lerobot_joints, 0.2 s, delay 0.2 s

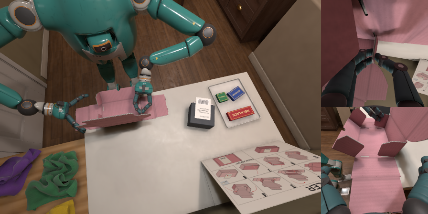R joints 58 85 -66 116 149 -28 -8, 416 -149 49, 14 86 -49, 99 -9 12, 126, tips 0 -102 126, 12 100 130, -12 102 129. L joints 71 69 -81 139 -2 -65 10, 474 123 57, 79 -31 -52, 28 95 -14, 0, tips 0 7 145, 12 -7 146, -12 -8 146. Torso joints 432. Base. Camera 736 159 751, -35 8 -93, 24 97 0
{"right_j1.pos": 58.2, "right_j2.pos": 84.5, "right_j3.pos": -66.2, "right_j4.pos": 116.0, "right_j5.pos": 149.1, "right_j6.pos": -27.8, "right_j7.pos": -8.0, "right_grip.pos": 100, "right_thumb_x.pos": 0.0, "right_thumb_y.pos": -101.8, "right_thumb_z.pos": 125.5, "right_index_x.pos": 11.5, "right_index_y.pos": 100.5, "right_index_z.pos": 129.8, "right_middle_x.pos": -11.5, "right_middle_y.pos": 102.2, "right_middle_z.pos": 128.6, "left_j1.pos": 70.6, "left_j2.pos": 68.6, "left_j3.pos": -80.8, "left_j4.pos": 138.9, "left_j5.pos": -2.4, "left_j6.pos": -65.3, "left_j7.pos": 10.0, "left_grip.pos": 0, "left_thumb_x.pos": 0.0, "left_thumb_y.pos": 6.6, "left_thumb_z.pos": 144.8, "left_index_x.pos": 11.5, "left_index_y.pos": -7.0, "left_index_z.pos": 145.8, "left_middle_x.pos": -11.5, "left_middle_y.pos": -8.1, "left_middle_z.pos": 146.5, "t1.pos": 432.4, "forward.pos": 0.0, "left.pos": 0.0, "turn_left.pos": 0.0}

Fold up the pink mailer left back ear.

{"right_j1.pos": 56.8, "right_j2.pos": 82.2, "right_j3.pos": -64.4, "right_j4.pos": 115.6, "right_j5.pos": 145.5, "right_j6.pos": -27.3, "right_j7.pos": -5.1, "right_grip.pos": 100, "right_thumb_x.pos": 0.0, "right_thumb_y.pos": -101.3, "right_thumb_z.pos": 125.9, "right_index_x.pos": 11.5, "right_index_y.pos": 101.8, "right_index_z.pos": 128.9, "right_middle_x.pos": -11.5, "right_middle_y.pos": 101.9, "right_middle_z.pos": 129.1, "left_j1.pos": 70.6, "left_j2.pos": 68.5, "left_j3.pos": -80.9, "left_j4.pos": 138.5, "left_j5.pos": -2.6, "left_j6.pos": -65.3, "left_j7.pos": 9.8, "left_grip.pos": 0, "left_thumb_x.pos": 0.0, "left_thumb_y.pos": -22.9, "left_thumb_z.pos": 124.3, "left_index_x.pos": 11.5, "left_index_y.pos": 17.5, "left_index_z.pos": 131.8, "left_middle_x.pos": -11.5, "left_middle_y.pos": 18.4, "left_middle_z.pos": 131.4, "t1.pos": 431.9, "forward.pos": 0.0, "left.pos": 0.0, "turn_left.pos": 0.0}
